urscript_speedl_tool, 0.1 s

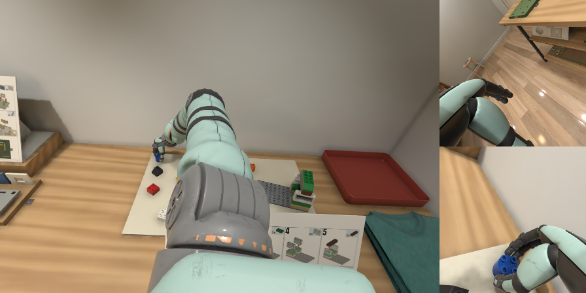R -216 616 687, -17 98 -12, -56 0 83, 29, tips 13 18 105, 20 60 105, 6 60 106. L -296 525 -211, 5 100 0, 99 -5 -11, 81, tips 13 10 103, 18 -89 104, 3 -89 105. Base. Head -84 38. Camera 1446, 4 62 78, 100 -7 0

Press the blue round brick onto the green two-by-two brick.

speedl(in_tool([-0.003, -0.011, -0.062, 0.04, 0.00, -0.08]), a=5) # right
rq_move(175) # right
set_thumb([0.000, -0.029, -0.009]) # right
set_index([0.000, -0.018, 0.000]) # right
set_middle([0.000, 0.016, 0.000]) # right
speedl(in_tool([0.000, 0.000, 0.000, 0.00, 0.00, 0.00]), a=5) # left
rq_move(0) # left
set_thumb([0.000, 0.000, 0.000]) # left
set_index([0.000, 0.000, 0.000]) # left
set_middle([0.000, 0.000, 0.000]) # left
set_base([0.000, 0.000, 0.00])
set_head([0.00, 0.00])
